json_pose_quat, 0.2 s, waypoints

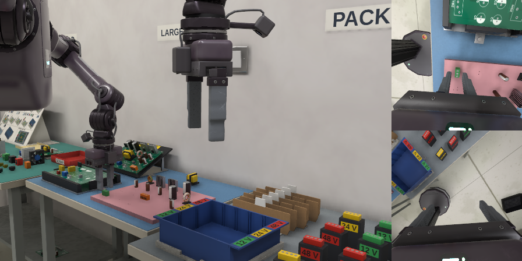R 388 -424 322, 0 0 -100, 0 -100 0, 110. L 259 289 35, 0 0 -100, 84 54 0, 26. Base. Camera 230 -999 409, 24 96 -16, 97 -24 0
{"right": {"position": [0.388, -0.424, 0.322], "rotation": [0.000, -1.000, 0.000, 0.000], "gripper": 0.110}, "left": {"position": [0.259, 0.289, 0.035], "rotation": [0.001, 0.477, 0.879, -0.002], "gripper": 0.026}, "base": [0.000, 0.000, 0.000]}

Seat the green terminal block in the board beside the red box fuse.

{"right": {"position": [0.389, -0.424, 0.322]}, "left": {"position": [0.260, 0.290, 0.030], "rotation": [0.002, 0.477, 0.879, -0.003]}}
